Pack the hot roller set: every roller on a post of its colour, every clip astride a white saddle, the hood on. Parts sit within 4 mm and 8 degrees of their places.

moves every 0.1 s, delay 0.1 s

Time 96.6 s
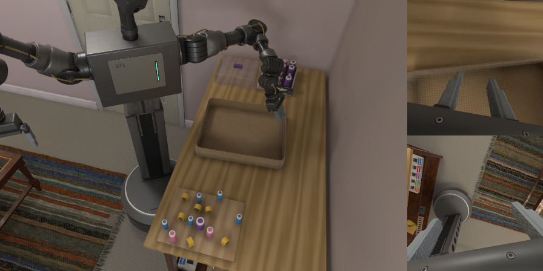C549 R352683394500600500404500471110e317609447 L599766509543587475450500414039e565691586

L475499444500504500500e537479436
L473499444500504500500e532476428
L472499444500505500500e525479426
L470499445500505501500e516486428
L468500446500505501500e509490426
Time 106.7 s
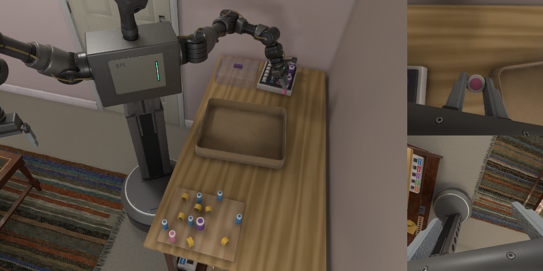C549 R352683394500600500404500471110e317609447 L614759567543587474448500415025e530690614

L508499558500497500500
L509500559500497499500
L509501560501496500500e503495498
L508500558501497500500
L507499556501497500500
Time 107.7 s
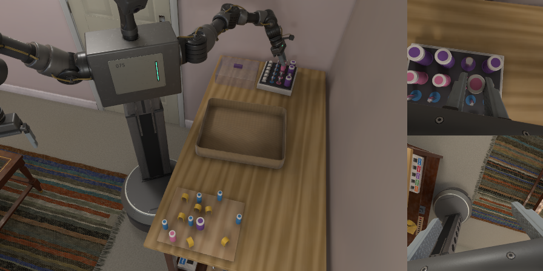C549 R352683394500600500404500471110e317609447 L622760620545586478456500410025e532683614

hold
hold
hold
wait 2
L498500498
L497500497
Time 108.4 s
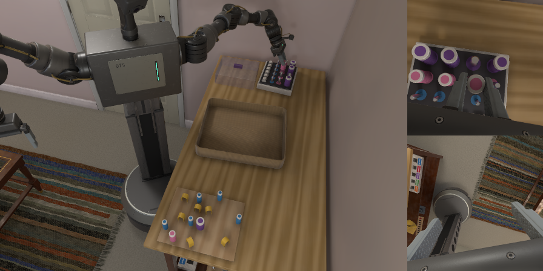C549 R352683394500600500404500471110e317609447 L623761622545587479457500410025e533683614

hold
hold
hold
hold
L499507499
L499514499
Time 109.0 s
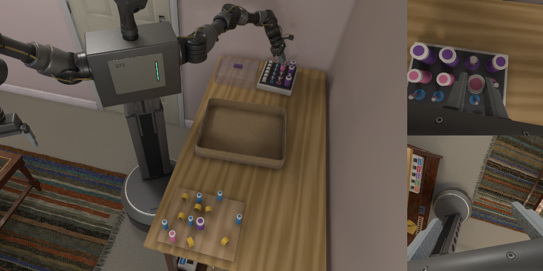C549 R352683394500600500404500471110e317609447 L622761621545587479457500410025e532683614

L499519500
L499520500
L499524499
L498527499
L498523499
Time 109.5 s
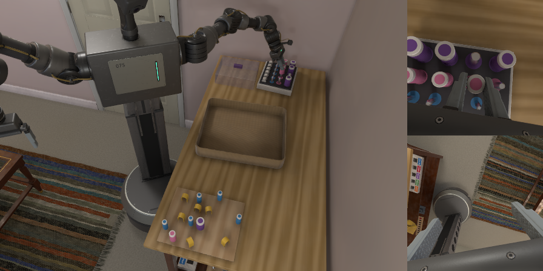C549 R352683394500600500404500471110e317609447 L622770621545587478457500410025e534689612

L498515499
L498507499
hold
hold
hold
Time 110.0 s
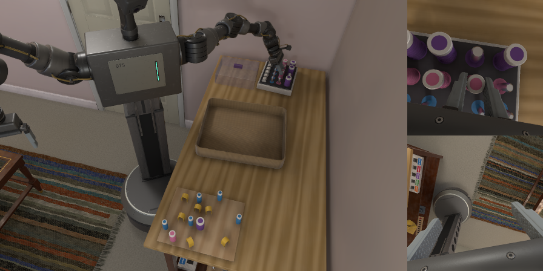C549 R352683394500600500404500471110e317609447 L622777621546586479457500410025e535694611

hold
L498501500500500500513
hold
hold
L499499499
L499495499
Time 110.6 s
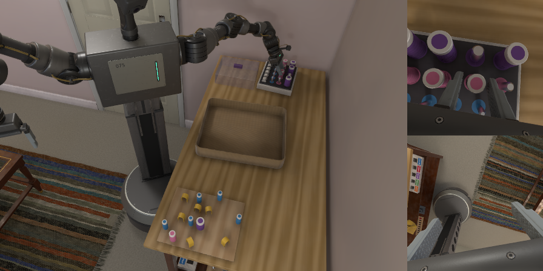C549 R352683394500600500404500471110e317609447 L622777621546586479457500410038e535694611

L499488499
L498481499
L498476499e502488502
L497477493500501500500e499491502
L496483481500502500500e496496503
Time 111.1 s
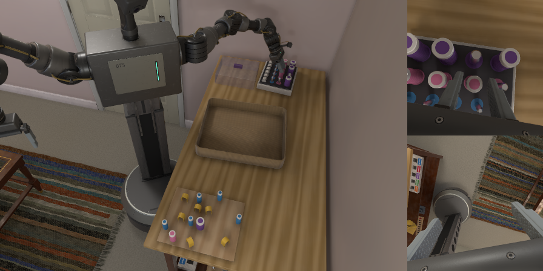C549 R352683394500600500404500471110e317609447 L623771621545587479457500410038e534690612

L494491465500504500500
L492496451499505500500
L491499442499506500500
L490500438500507500500
L490500438500507500500e504511497
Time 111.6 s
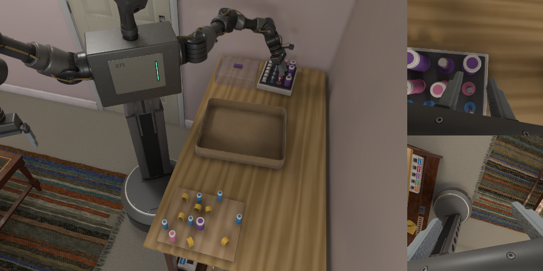C549 R352683394500600500404500471110e317609447 L620766603544586476451500413038e528689615

L490500438500507500500e507512495
L490499438499506500500e509511494
L489500438499507500500e514508492
L488500438499507501500e517508490
L488500439500507500500e520508488
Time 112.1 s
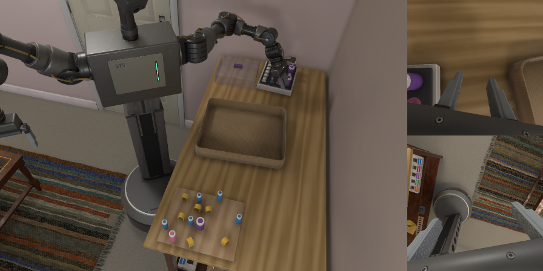C549 R352683394500600500404500471110e317609447 L616766572541586471442500419038e530694614

L487499439500506500500e521508487
L486499439500507500500e524506485
L485499440500507500500e526506483
L484500440500507500500e528506480
L482500440499506501500e530505477
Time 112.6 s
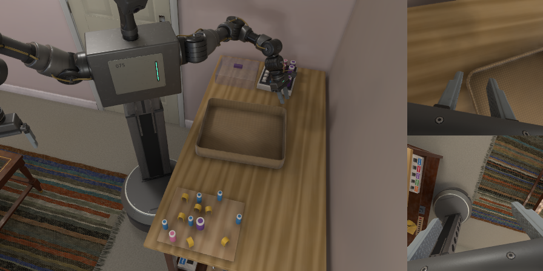C549 R352683394500600500404500471110e317609447 L610766542537587467433501426038e540697608

L481499441499506501500e531503475
L480499441500507500500e533501472
L479499441500507500500e534499469
L477500442500507500500e535496465
L476500443500506500500e535494463
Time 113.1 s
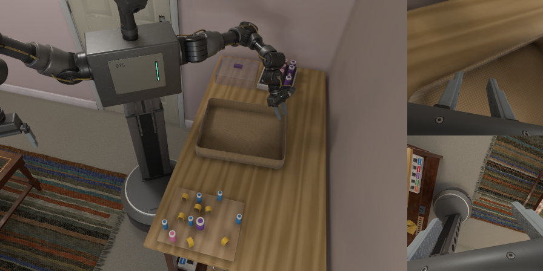C549 R352683394500600500404500471110e317609447 L601766512533587463425500434038e556698595

L474499444500507500500e535490458
L473498444500507500500
L472499446500507500500e536470446
L470499446500506500500e535464438
L467500446500506501500e530468433
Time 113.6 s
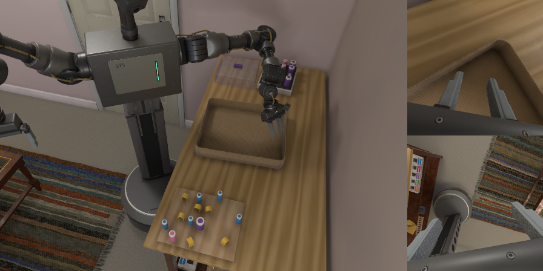C549 R352683394500600500404500471110e317609447 L589766484529587459418501443038e574689572

L465499446499507501500e521478433
L464499447499507500500e514485433
L463500450500507500500e509491433
L461500451500507500500
L461499452500506500500
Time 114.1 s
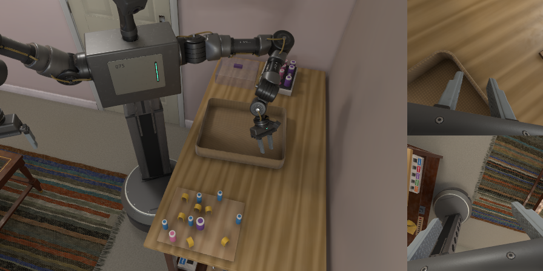C549 R352683393500600500404500471110e317609447 L572766457524587456412500453038e585678536

L461499455499506500500
L460499456499507500500
L458499457500507500500
L456499456500507500500e479493432
L454500457500506500500
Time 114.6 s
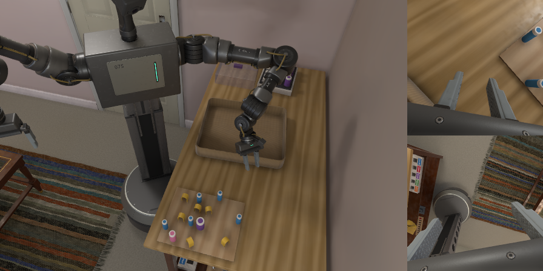C549 R352683394500600500404499471110e317608448 L553766433519587454407500463038e581676503

L454499457500506500500
L453499459500507500500
L453499461500507500500
L453500462499507500500
L452499462499506500500e462500455
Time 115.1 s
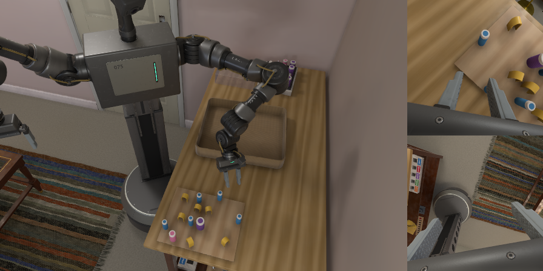C549 R352683393500600500404500471110e317608448 L530766412513587452404500474038e567675474

L451500463500506500500e460500458
L449499462500506500500e457500461
L450500464500507500500
L450499465499507500500
L451499465499507500500
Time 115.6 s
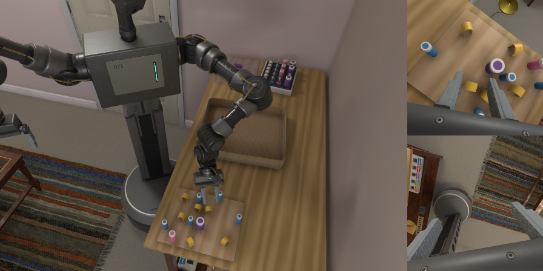C549 R352683393500600500404500471110e317608448 L505766392508587451401500484038e547675453

L450499465500506500500
L450502466500506500500
L449506466500506500500
L454513470499506500500e453514483
L463518476499506500500e460516488
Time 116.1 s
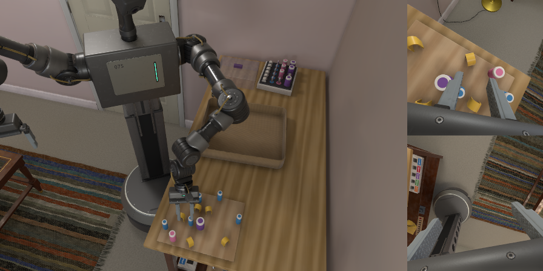C549 R352683393500600500404500471110e317608448 L481767374503587451400500495038e524679441

L476520485e471517493
L489518493499503500500
L497512499
L500505500
hold
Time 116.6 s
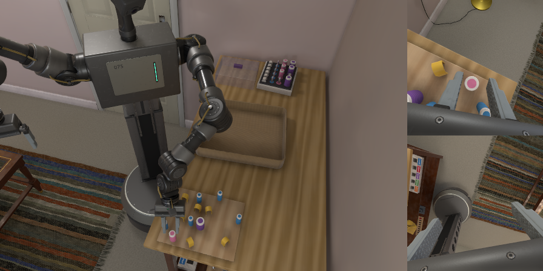C549 R352683393500600500404500471110e317608448 L469776366499587450400501502038e511686437

hold
hold
hold
L501500502
L502500503
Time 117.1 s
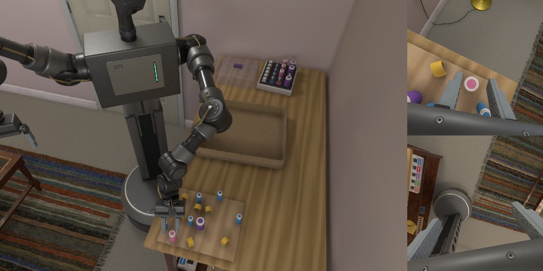C549 R352683393500600500404500471110e317608448 L469776366499587450400500502038e511686437

L502500503
hold
hold
hold
R499500501 L500505501
L500510501
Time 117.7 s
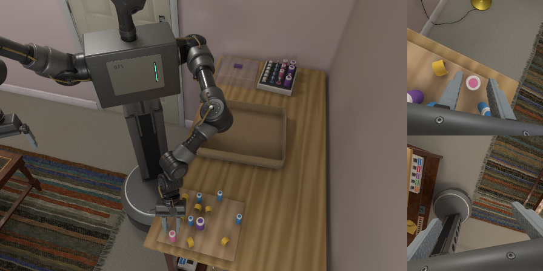C549 R352683393500600500404500471110e317608448 L470776367499586450400500502038e512686437

L500518502
L499522501
L499521502
L499512501
L500506501
